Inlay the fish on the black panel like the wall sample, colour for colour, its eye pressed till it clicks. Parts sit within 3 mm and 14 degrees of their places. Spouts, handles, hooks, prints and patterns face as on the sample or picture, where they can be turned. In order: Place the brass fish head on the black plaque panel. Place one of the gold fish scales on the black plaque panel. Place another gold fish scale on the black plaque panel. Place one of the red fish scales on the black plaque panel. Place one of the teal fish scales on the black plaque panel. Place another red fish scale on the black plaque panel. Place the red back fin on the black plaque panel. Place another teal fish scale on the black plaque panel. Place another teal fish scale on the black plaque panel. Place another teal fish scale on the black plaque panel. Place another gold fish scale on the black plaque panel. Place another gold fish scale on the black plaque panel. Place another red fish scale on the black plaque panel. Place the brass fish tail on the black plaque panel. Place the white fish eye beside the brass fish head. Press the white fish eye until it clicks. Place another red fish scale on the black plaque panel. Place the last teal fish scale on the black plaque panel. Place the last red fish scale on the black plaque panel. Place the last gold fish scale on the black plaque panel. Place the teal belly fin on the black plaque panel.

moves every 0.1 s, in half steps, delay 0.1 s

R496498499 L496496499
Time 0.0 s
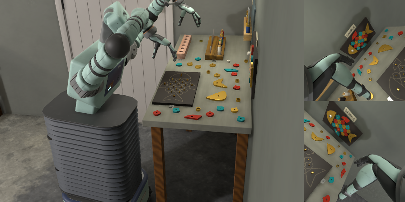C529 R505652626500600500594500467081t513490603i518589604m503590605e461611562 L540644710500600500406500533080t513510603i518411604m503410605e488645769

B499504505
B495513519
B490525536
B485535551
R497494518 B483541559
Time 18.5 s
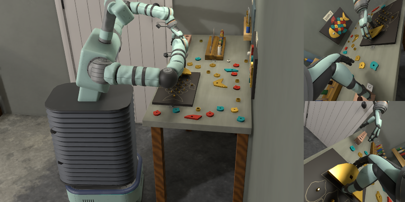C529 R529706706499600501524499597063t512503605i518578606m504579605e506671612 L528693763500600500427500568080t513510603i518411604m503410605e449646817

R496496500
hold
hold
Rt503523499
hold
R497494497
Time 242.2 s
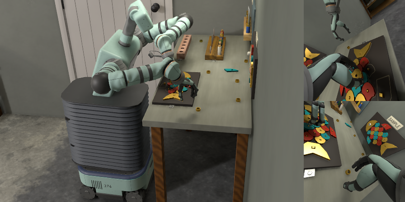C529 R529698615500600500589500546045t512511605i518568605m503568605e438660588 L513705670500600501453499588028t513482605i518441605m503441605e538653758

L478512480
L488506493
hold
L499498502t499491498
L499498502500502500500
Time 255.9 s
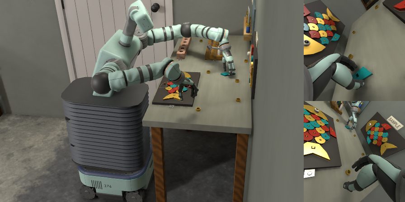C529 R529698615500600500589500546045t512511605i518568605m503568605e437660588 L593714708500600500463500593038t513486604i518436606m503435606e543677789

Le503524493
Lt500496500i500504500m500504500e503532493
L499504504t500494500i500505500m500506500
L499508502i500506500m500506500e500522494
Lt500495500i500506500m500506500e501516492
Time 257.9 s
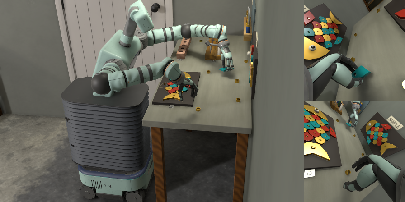C529 R529698615500600500589500546045t512511605i518568605m503568605e437660588 L589707707500600500459500591025t513480604i518443605m503441605e543679789

L424478479500474500500
L411490474500470500500
L405496473500468500500
L403498473499468502500
L404496471499468502500
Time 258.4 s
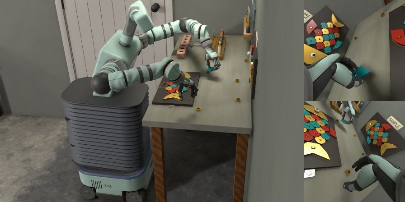C529 R529698615500600500589500546045t512511605i518568605m503568605e438660588 L567703700501600501437500577025t513480604i518443605m503441605e541670792

L406496472499468502500
L405496473499466502500
L405496473499466502500
L406496472499468502500
L406496472500468500500
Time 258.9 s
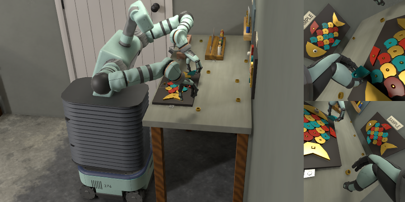C529 R529698615500600500589500546045t512511605i518568605m503568605e438660588 L541703692500600500416500554025t513480604i518443605m503441605e540657780

L404494471500466500500
L405494473499466502500
L405496473497468501500
L409498475498470499500
L424506479499474502500
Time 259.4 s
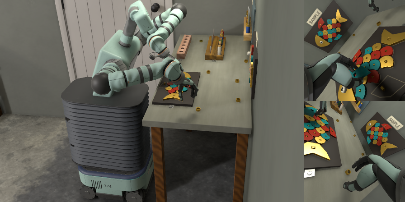C529 R529698615500600500589500546045t512511605i518568605m503568605e438660588 L513703683501600500403501524025t513480604i518443605m503441605e524634750

L442514484499478502500e460486439
L461514491499486502500e479504455
L475512497500492500500e494512472
L489504500e501510487
L496498500499500502500
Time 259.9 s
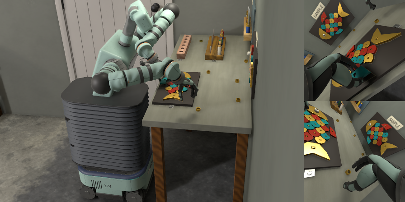C529 R529698615500600500589500546045t512511605i518568605m503568605e438660588 L503707681501600500401501511025t513480604i518443605m503441605e517633739

hold
hold
hold
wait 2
L499502504500504500500
L499506504500510500500
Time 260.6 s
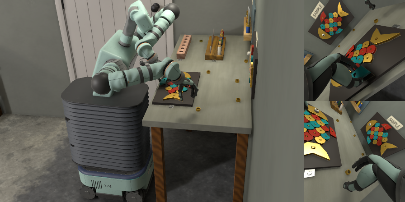C529 R529698615500600500589500546045t512511605i518568605m503568605e438660588 L503707680500600500401500512025t513480604i518443605m503441605e518633739

L499506504
L499504504
L497502503
L497502501t500494499i500504499m500502500
Lt500498500i500501500m500501500
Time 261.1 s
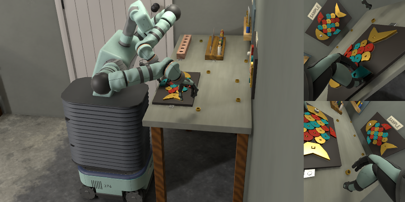C529 R529698615500600500589500546045t512511605i518568605m503568605e438660588 L503710681500600500401500516025t513480604i518443605m503441605e519635739

Lt500501500i500499500m500499500
Lt500501500
Lt500502500i500498500m500497500
Li500497500m500497500
Lt500501500
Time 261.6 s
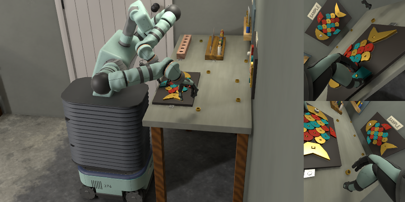C529 R529698615500600500589500546045t512511605i518568605m503568605e438660588 L503710681500600500401500516029t513482604i518441605m503439605e519635739

hold
hold
L499492504
L499484504
L501476503t500501500i500498500
L507470503t500503500i500497500m500498500
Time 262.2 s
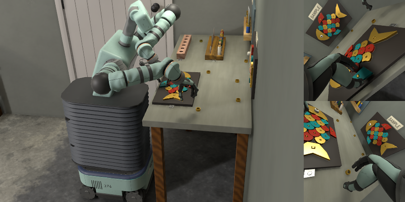C529 R529698615500600500589500546045t512511605i518568605m503568605e438660588 L503708681500600500401500516031t513482604i518439605m503438605e519634740

L520468508500504500500
L535468514500510500500t500503500i500498500
L555470524500514500500t500503500i500497500m501497500e550526563
L570472536500520500500
L579478550499526497500t500504500i500496500m500496500
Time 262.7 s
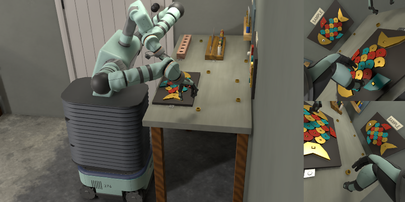C529 R529698615500600500589500546045t512511605i518568605m503568605e438660588 L514700684499600500403499524039t512486604i518435605m503435605e525635750

L579482561499530497500
L578486569500532500500
L576490575500534500500
L572496580501536498500
L568498583503536499500
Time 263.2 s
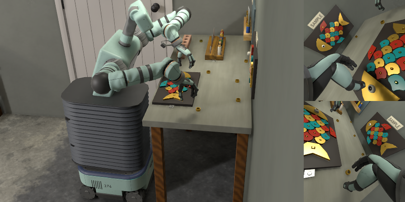C529 R529698615500600500589500546045t512511605i518568605m503568605e438660588 L536697702500600499415500552045t512489604i518432605m503432605e537650783

L562498582503536499500e481564609
L553496579501534498500e473558595
L543496571500528500500e468540580
L534498561500522500500
L523496541501516498500
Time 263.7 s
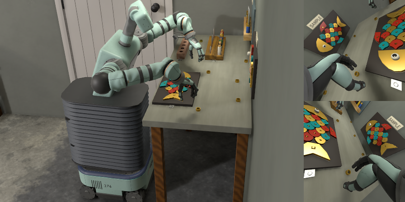C529 R529698616500600500589500546045t512511605i518568605m503568605e438660588 L551697723500600500434500575045t512490604i518432605m503432605e532666812

L512496524503510499500
L505496510
hold
L499498502500500500500
hold
